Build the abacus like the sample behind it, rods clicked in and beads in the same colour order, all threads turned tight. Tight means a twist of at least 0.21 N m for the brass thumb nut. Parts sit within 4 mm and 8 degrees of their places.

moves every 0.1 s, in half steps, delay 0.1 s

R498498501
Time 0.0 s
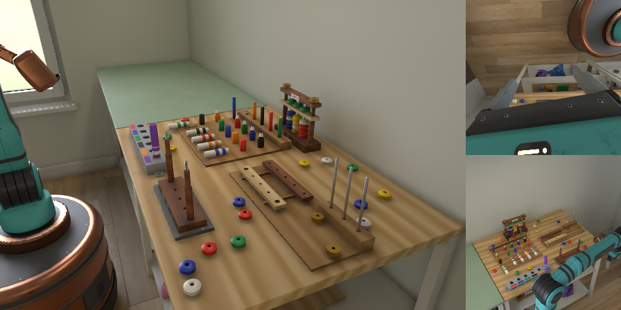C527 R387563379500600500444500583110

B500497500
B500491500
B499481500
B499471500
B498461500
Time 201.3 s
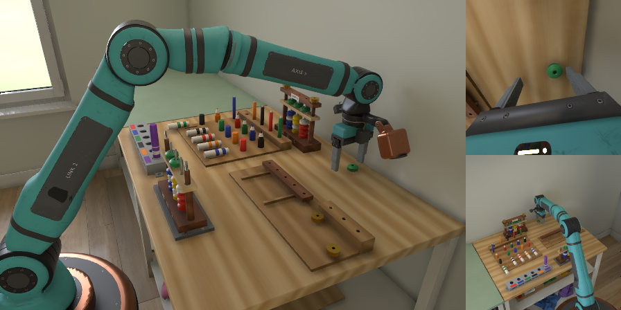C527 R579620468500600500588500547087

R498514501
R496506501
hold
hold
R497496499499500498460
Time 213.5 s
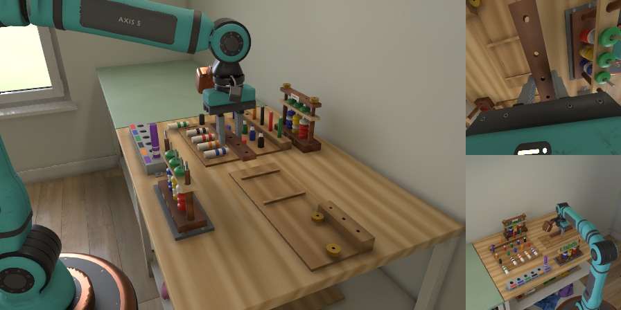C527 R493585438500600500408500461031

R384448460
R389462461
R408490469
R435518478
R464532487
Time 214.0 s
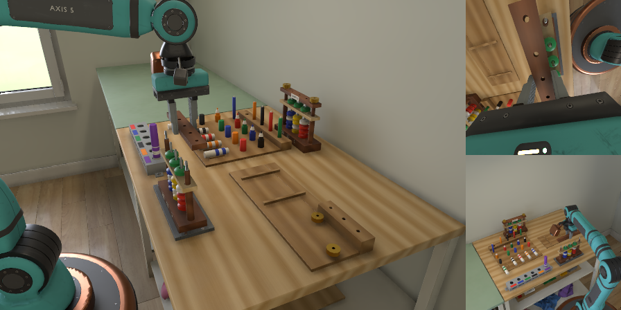C527 R468575429500600500408501461031

R485528493
R495516498
hold
hold
hold
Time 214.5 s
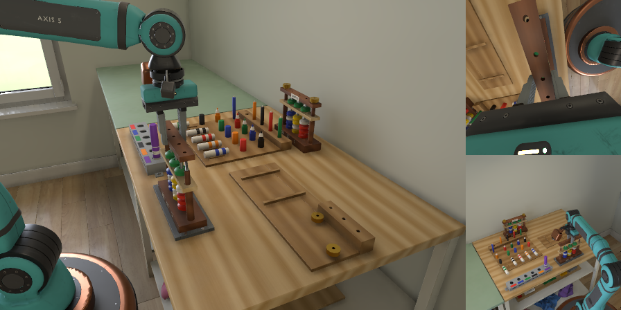C527 R464581428500600500408500461031

R499500498
R499502498500498500500
R499506498
R498508501
R498510501
R498512501
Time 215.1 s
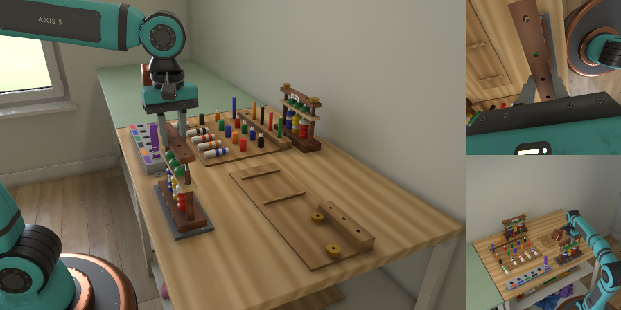C527 R464582427500600500408500460031

R497512499
R499510498
R499510498
R499510498
R497510499
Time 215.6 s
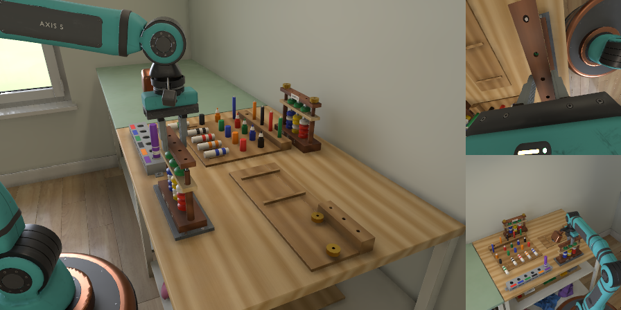C527 R464585427500600500408500460031

R498510501
R498510501
R498510501
R497508499
hold
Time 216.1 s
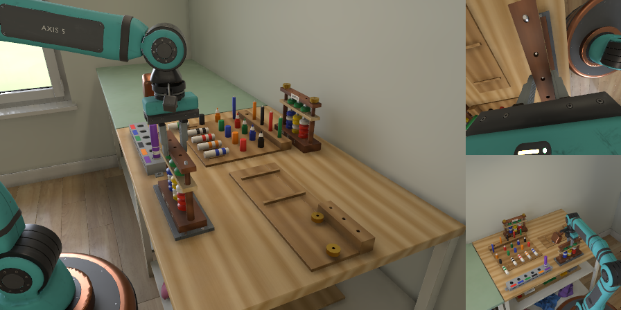C527 R464588428500600500408500460031

hold
R497498499
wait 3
R500498500500500500513
hold
hold
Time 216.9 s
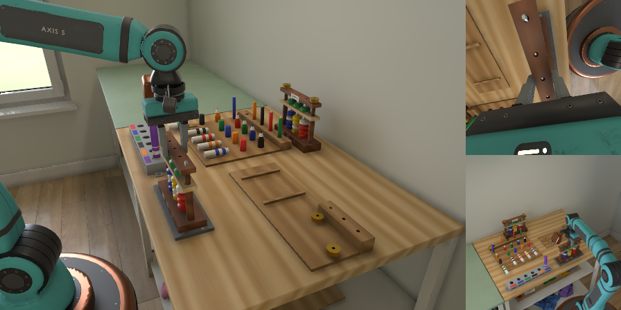C527 R464588428500600500408500460044

R497498499
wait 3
R499486498
R502470499
R511450496500508500500
R527440493500518500500
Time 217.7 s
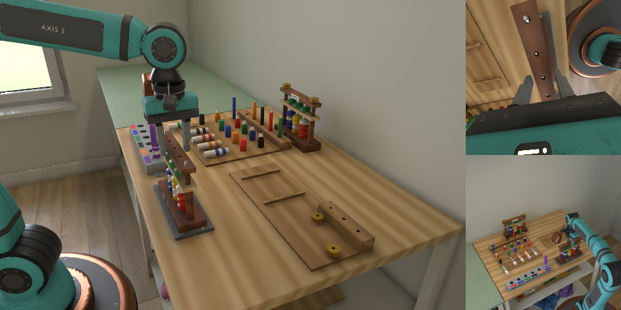C527 R464586427500600500408500460044

R566454483500538500500
R604480476500558500500
R634510470500576500500
R645528466500582500495
R645540466499584498500
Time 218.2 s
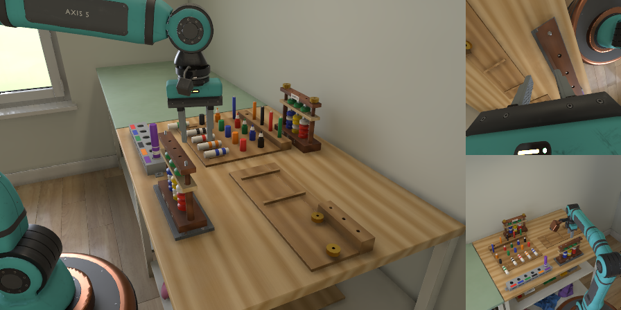C527 R481579424499600500400499492044

R645546466499584498500
R645550466499584498500
R645552466499582498500
R643556466499582498500
R639560468499580498500
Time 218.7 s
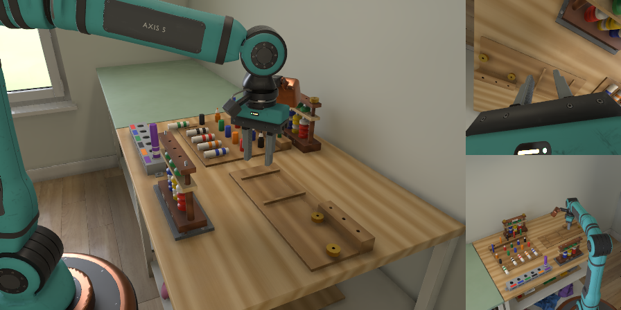C527 R514589416499600501417499555039

R628568472497574499500
R610576476497564499500
R579578483499546496500
R549572489499528496500
R520554495
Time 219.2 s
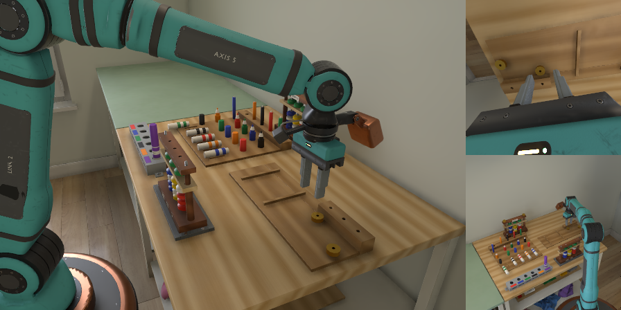C527 R542606410499600500457499590039

R506536498499504498500
R498518501
hold
hold
R498496501
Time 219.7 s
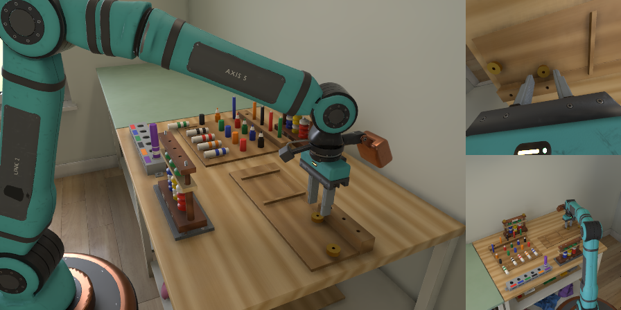C527 R545614409500600500462500593039

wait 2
R497502499
R496506499
R496510499
R496510499
R496510499
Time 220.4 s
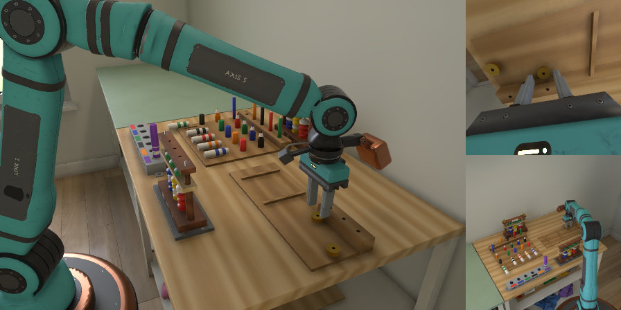C527 R545616409500600500462500593039

R496510501
R496510501
R498512501
R498512501
R498510501
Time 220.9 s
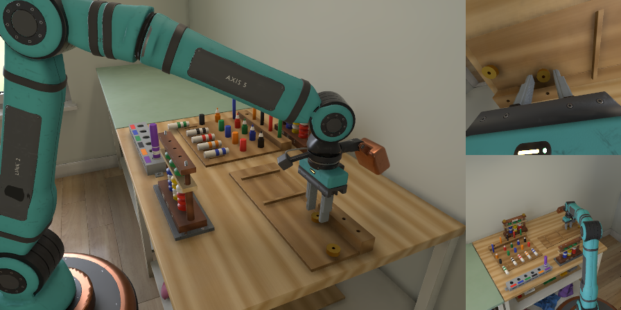C527 R544619409500600500462500593039

R498510501
R498510501
R498510501
R498506501
R497504499
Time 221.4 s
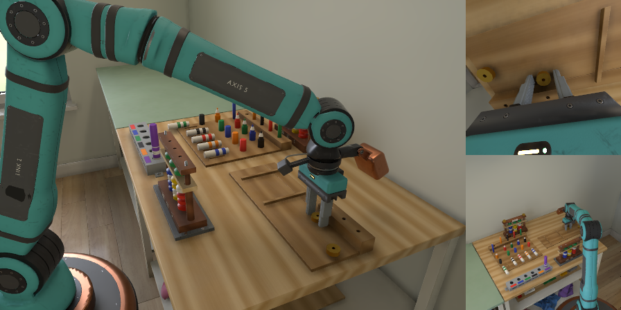C527 R544622409500600500462500593039

hold
hold
hold
R498496501500500500461
hold
hold
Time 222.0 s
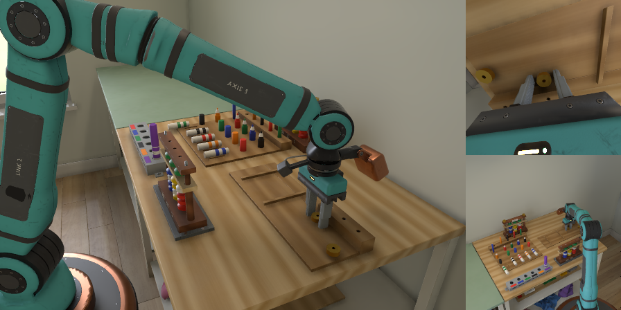C527 R544622409500600500462500593036

hold
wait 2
R496484501
R492468503500496500500
R478442510500482500500
R459422517500464500500
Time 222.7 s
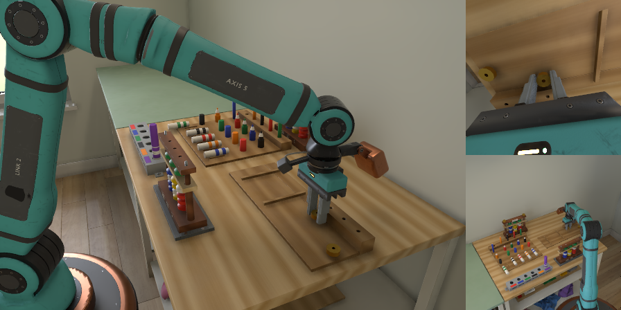C527 R544620409500600500461500592027

R433412528500440500500
R413414537500422500500
R401422544500410500500
R397428545500408500500
R396432543501408502500
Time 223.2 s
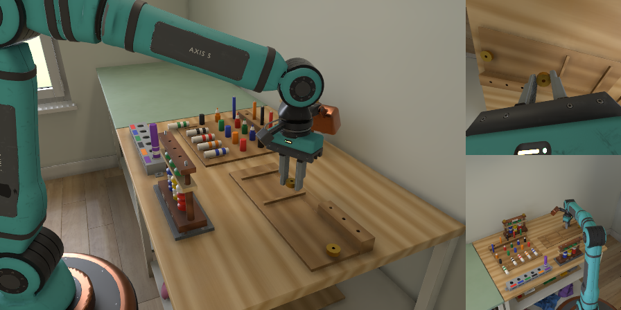C527 R527602417500600500419501559027

R397432545501408502500
R397432545501406502500
R397432545501406502500
R395432544501406502500
R395432544501408502500
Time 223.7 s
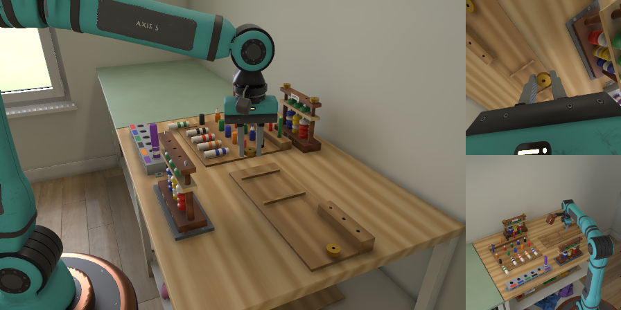C527 R505587426500600500401500490027

R397434545501406502500
R397436545501406502500
R397440545501406502500
R397442545501408502500
R397448545500408500500
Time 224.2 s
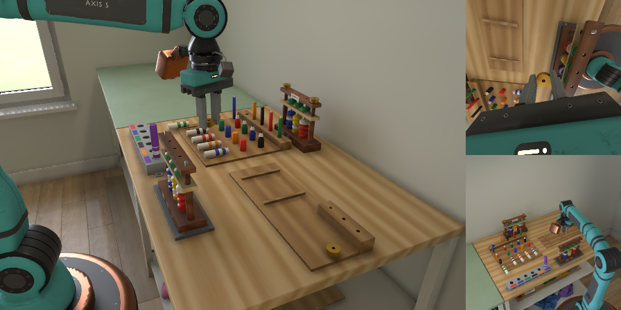C527 R482573436500600500433500426027

R398456542500408500500
R404472540501412502500
R415488536501422502500
R436514529501440502500
R455532518500460500500
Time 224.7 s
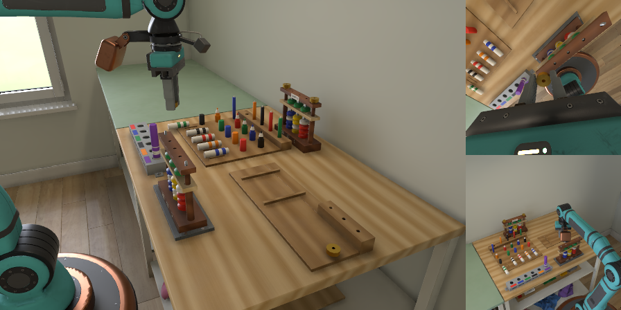C527 R461566445500600500494500400027

R475536509500480500500
R489526504
R496512501
R499506498
hold
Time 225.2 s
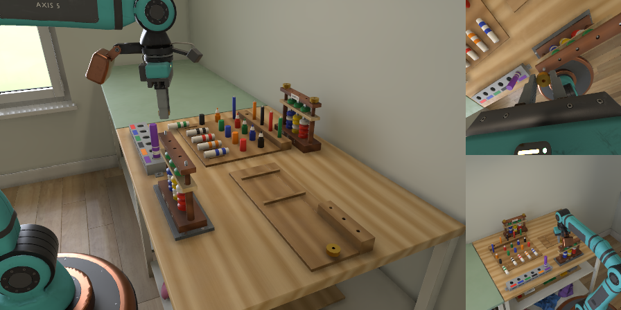C527 R457572447500600500508500400027

hold
hold
R498498501
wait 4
R497502499
R497506499
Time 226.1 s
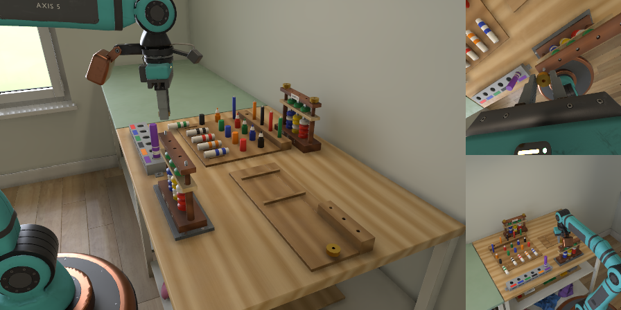C527 R457573447500600500507500400027

R497510499
R497510499
R497510499
R497510499
R497512499
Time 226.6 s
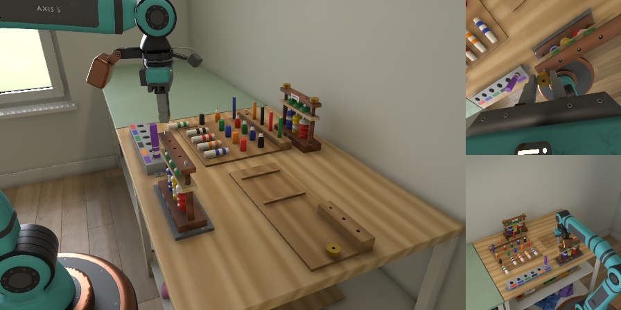C527 R456575447500600500507500400027

R497512499
R497510499
R499510498
R499510498
R499510498
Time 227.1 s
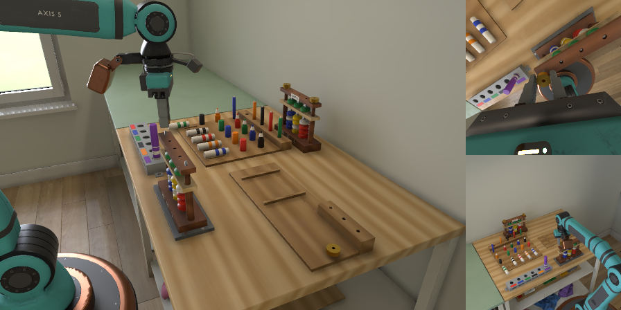C527 R456578447500600500507500400027

R497510499
R498510501
R498510501
R498508501
R497506499
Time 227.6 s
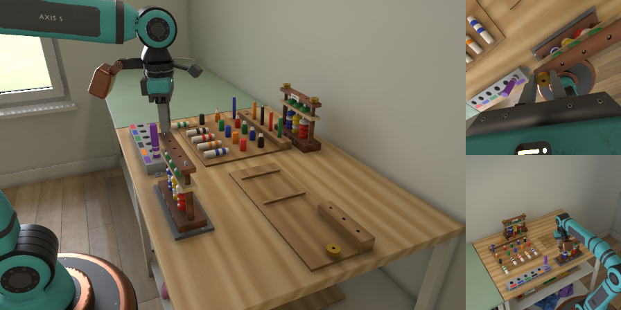C527 R456581447500600500507500400027

R497506499
R499506498
R499506498
R499504498
R497504499
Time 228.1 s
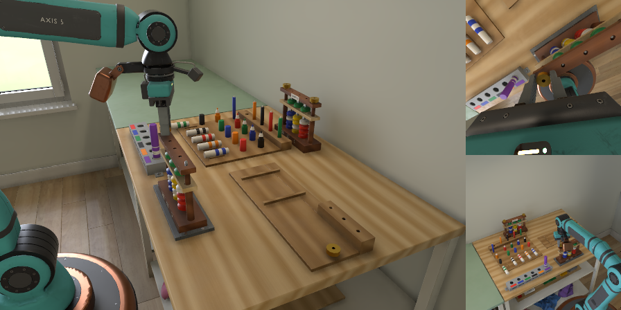C527 R456583447500600500507500400027

hold
hold
R497498499
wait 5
R497498499500544500500
R499498496500590500500
R497498497500624500500
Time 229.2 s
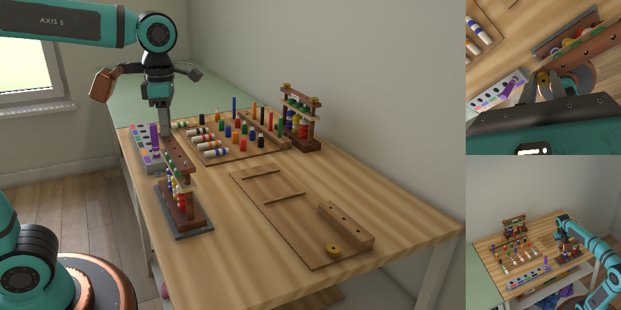C527 R456583447500600500501500400027

R497498497500630500500
R497498497500630500500
R497498497500630500500
R495498498500630500500
R495498498500632500500
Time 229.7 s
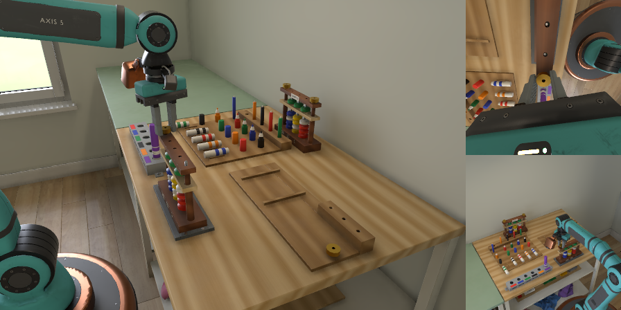C527 R456583446500600500417500445027

R495500498500632500500
R495500498500630500500
R496500499500630500500
R494500500500630500500
R496500499500630500500
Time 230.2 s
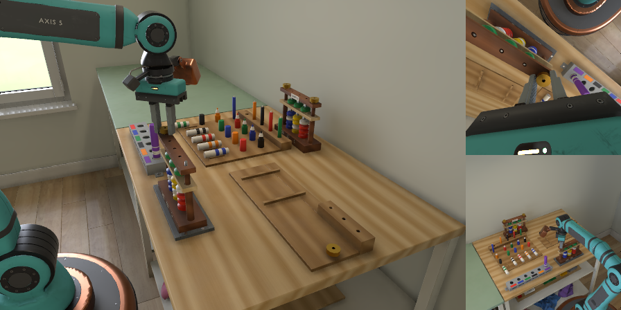C527 R456583446500600500410500543027

R494500500500630500500
R496500501500630500500
R496500501500632500500
R499500503500632500500
R499500503500632500500
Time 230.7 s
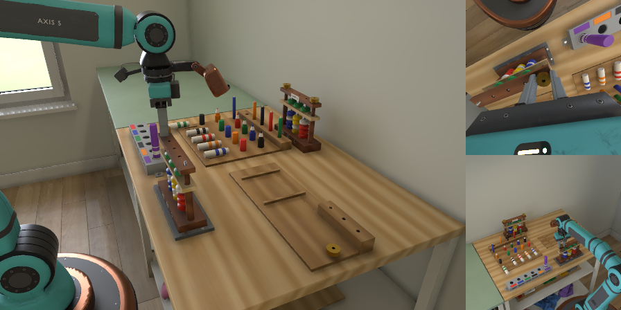C527 R455583447500600501490499599027

R499500503498630501500
R499500503498630501500
R499500503498630501500
R498500501500630500500
R500500500500630500500
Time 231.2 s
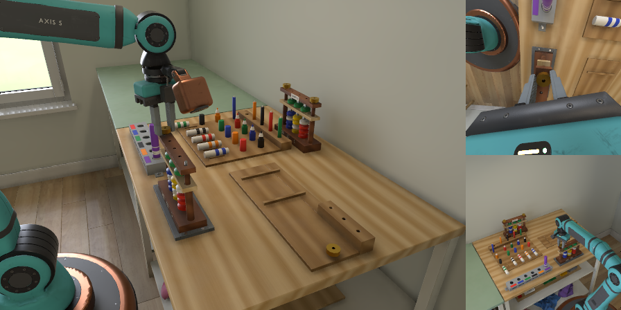C527 R456583447500600500580500560027

R500500500500630500500
R502500499501632502500
R502500499501632502500
R499500498500632500500
R499500498500622500500
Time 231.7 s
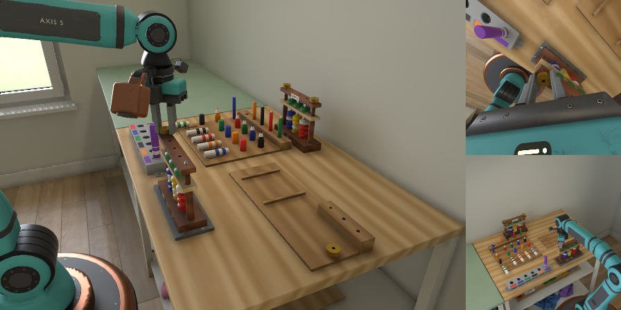C527 R456583447500600500593500462027

R499500498500584500500
R499500498501542502500
hold
hold
hold
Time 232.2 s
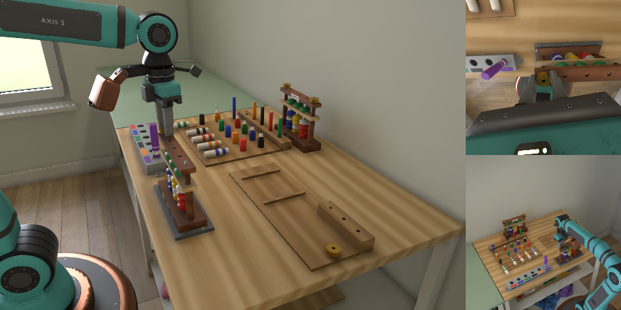C527 R456583447500600500556500417027

R497500499500452500510
R497500499500406500500
R497498499500374500500
R497498499500370500500
R497498499500370500500
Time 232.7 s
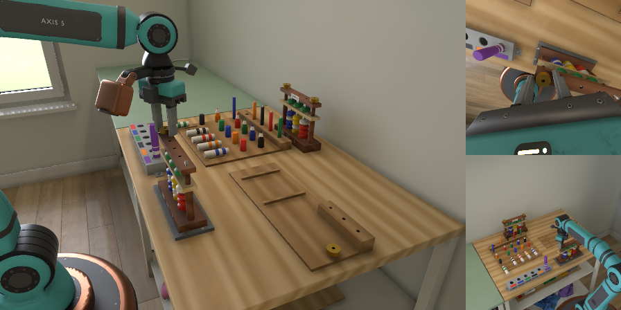C527 R456583447500600500587500450037

R497498497500370500500
R497496497502370499500
R495496498501370497500
R496498499501368497500
R497498499499368498500
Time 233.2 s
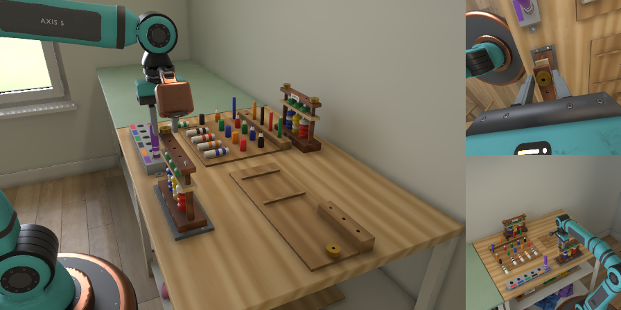C527 R456583447499600500588500548037

R500498500500370500500
R500498500500370500500
R497498499502370499500
R497498499502370499500
R497498499502370499500
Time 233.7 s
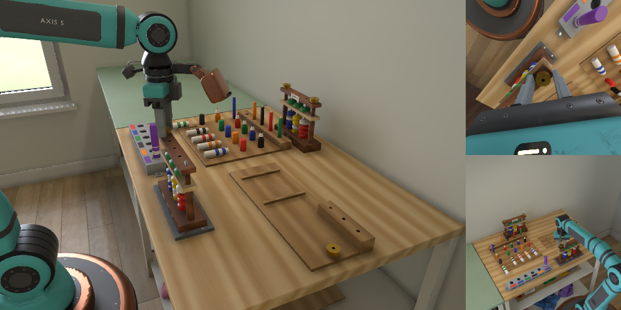C527 R456583447500600500504500600037

R499498498500370500500
R499498498500370500500
R497498499500370500500
R497498499500370500500
R497498499500368500500
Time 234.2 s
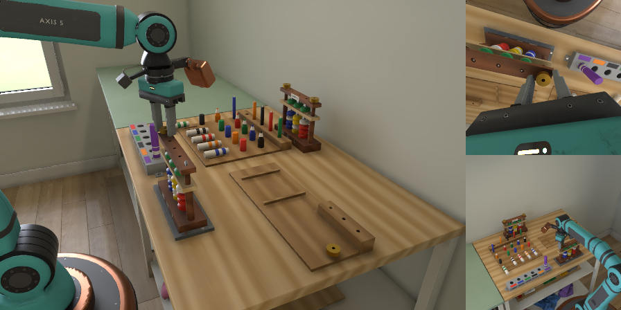C527 R456583447500600500417500555037

R499498498501368502500
R500498500501370502500
R500498500501370502500
R497498499500370500500
R497498499500370500500
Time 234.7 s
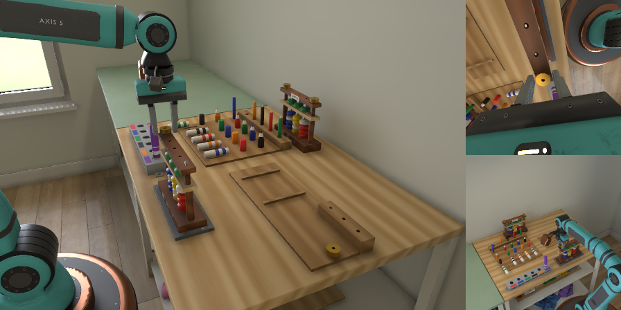C527 R456583447500600500410500457037

R497498499500370500500
R500498500501370502500
R500498500498384501463
R499498498498460501500
R497498499500548500500
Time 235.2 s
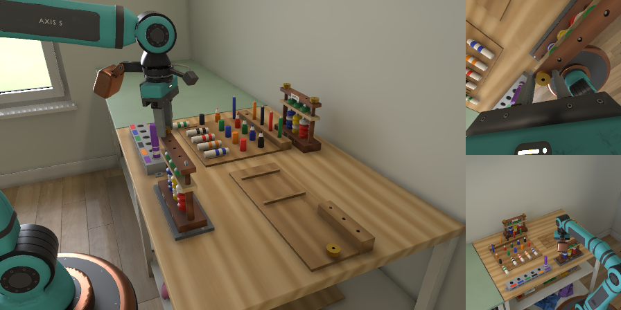C527 R456583447500600500488500401027

R497498499500610500500
R497498499500630500500
R497498499500632500500
R497498499500632500500
R497498499500630500500
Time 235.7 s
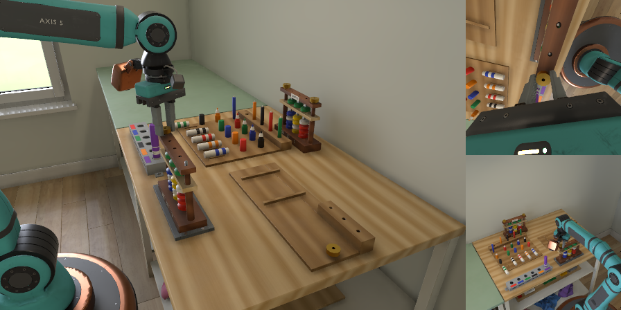C527 R456583447500600500430500429027

R497498499500630500500
R497498499500630500500
R497498499500632500500
R497498499500632500500
R497498499500632500500
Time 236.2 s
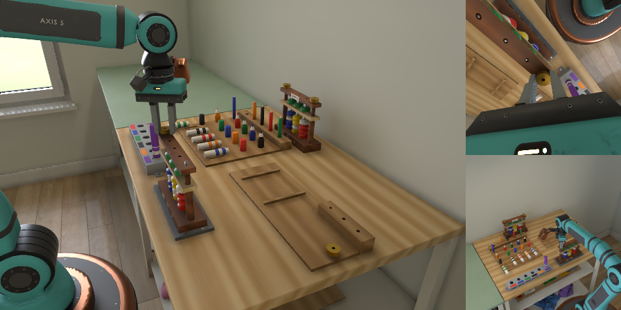C527 R456583447500600500403500523027

R497498499500630500500
R497498499500630500500
R497498499499630498500
R497498499499630498500
R497498499500630500500
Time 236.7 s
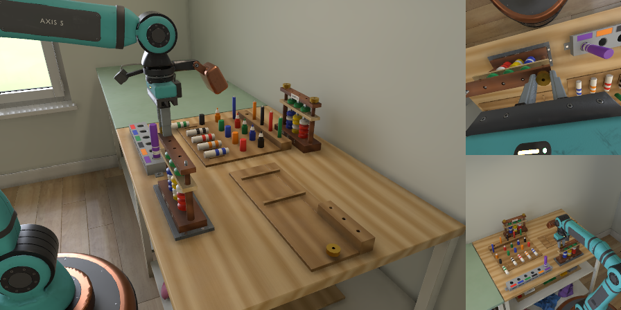C527 R456583447500600500470500595027

R497498499500630500500
R497498499498632501500
R497498499498632501500
R497498499498632501500
R497498499498630501500
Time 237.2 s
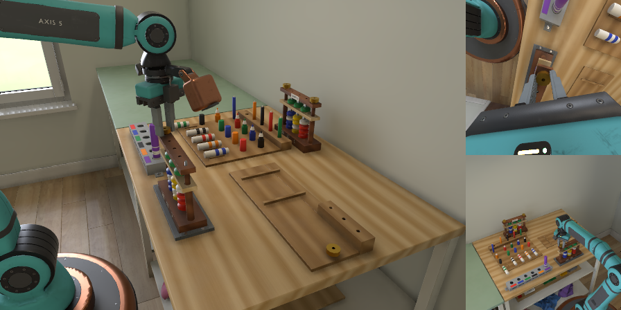C527 R456583447500600500566499575027

R497498499500630500500
R498498501500630500500
R498498501501630502500
R500498500501630502500
R499498498500630500500
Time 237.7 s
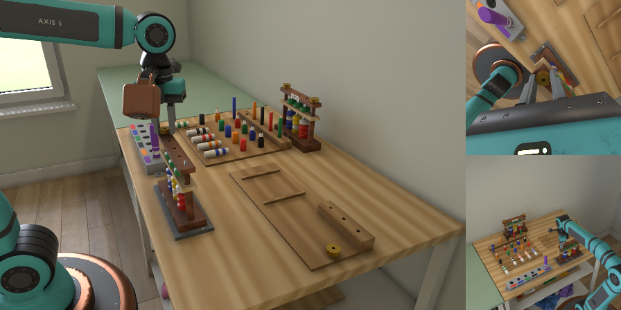C527 R456583447501600500598499482027

R497498499500624500500
R497498499500586500500
hold
hold
hold
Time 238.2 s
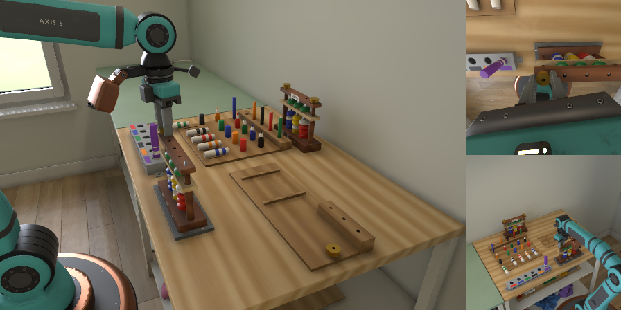C527 R456583447500600500557500418027

hold
R497498499500456500511
R497498499500410500500
R497498499500376500500
R499498498500370500500
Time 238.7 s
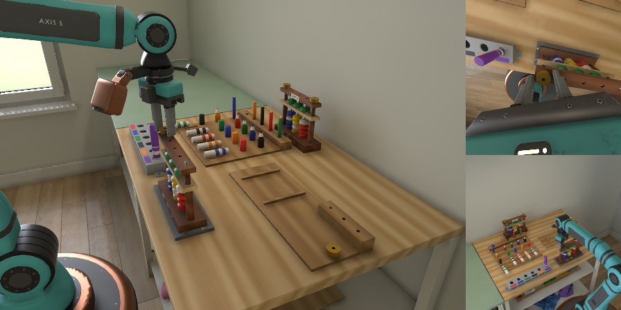C527 R456583447500600500581500441038

R500498500500368500500
R500498500500368500500
R498498501499368498500
R497498499499370498500
R497498499500370500500
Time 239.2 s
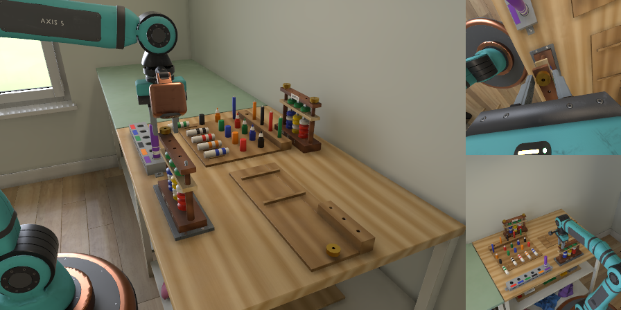C527 R456583447500600500592500539038

R497498499500370500500
R499498498502370499500
R497498499502370499500
R497498499502370499500
R497498499500370500500
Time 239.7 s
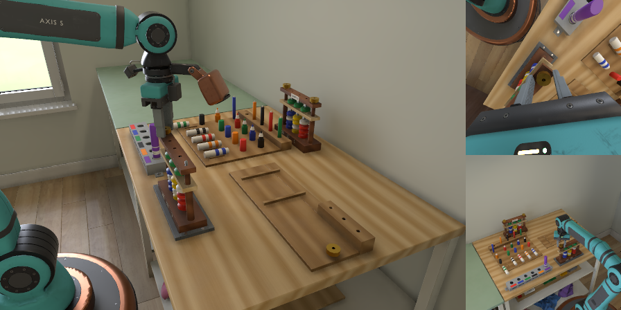C527 R456583447500600500514500599038

R499498498502370499500
R499498498502370499500
R499498498502370499500
R497498499500370500500
R497498499500368500500
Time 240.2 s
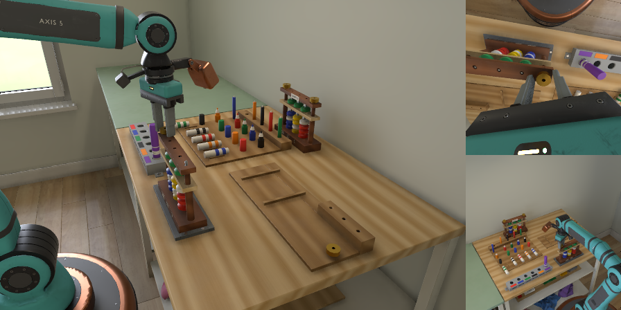C527 R456583447500600500423500563038

R498498501500368500500
R500498500500370500500
R499498498501370502500
R499498498501370502500
R497498499501370502500
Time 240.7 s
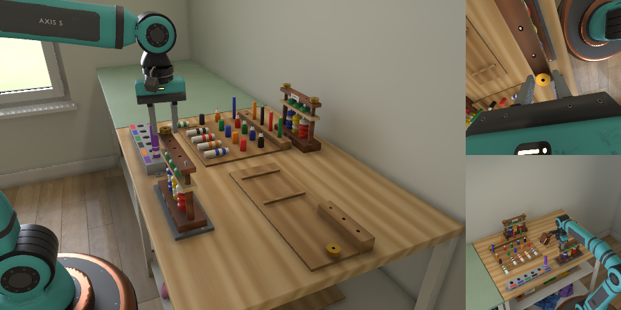C527 R456583447500600500406500466038

R498498501500370500500
R497498499500370500500
R499500498500370500500
R499500498500384500463
R500498500500460500500
